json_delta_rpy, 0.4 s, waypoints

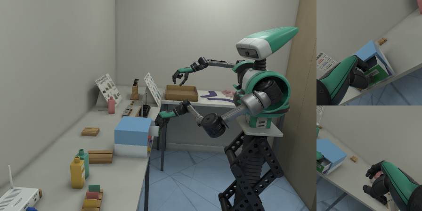R 435 -336 365, 34 3 -94, 94 9 34, 26, tips 15 27 124, 23 67 125, 7 67 125, -10 40 66, -22 39 59. L 533 -84 132, 34 3 -94, -94 -7 -34, 0, tips 15 -38 124, 24 -51 126, 6 -52 125, -11 -43 56, -22 -42 51. Base. Camera 429 1399 719, 8 -95 -29, -100 -9 4

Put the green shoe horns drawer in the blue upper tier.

{"right": {"position": {"x": 0.4, "y": 0.5, "z": -0.6}, "thumb": {"thumb_x": 0.2, "thumb_y": -0.1, "thumb_z": 0.0}, "index": {"index_x": 0.0, "index_y": 0.1, "index_z": 0.0}, "middle": {"middle_x": 0.0, "middle_y": 0.1, "middle_z": 0.0}, "ring": {"ring_x": -0.1, "ring_y": 0.0, "ring_z": -0.5}, "little": {"little_x": 0.2, "little_y": 0.0, "little_z": 0.0}}, "left": {"position": {"x": -0.5, "y": 0.1, "z": 0.5}, "rotation": {"roll": 0.0, "pitch": -0.2, "yaw": 0.0}, "grip": 0.03, "thumb": {"thumb_x": -0.2, "thumb_y": 2.6, "thumb_z": 0.6}, "index": {"index_x": 0.4, "index_y": -2.7, "index_z": 0.3}, "middle": {"middle_x": 0.2, "middle_y": -2.7, "middle_z": 0.3}, "ring": {"ring_x": -0.2, "ring_y": -0.2, "ring_z": -0.1}, "little": {"little_x": 0.4, "little_y": 0.0, "little_z": -0.1}}, "base": {"forward": 0.0, "left": 0.4, "turn_left": 0.0}}
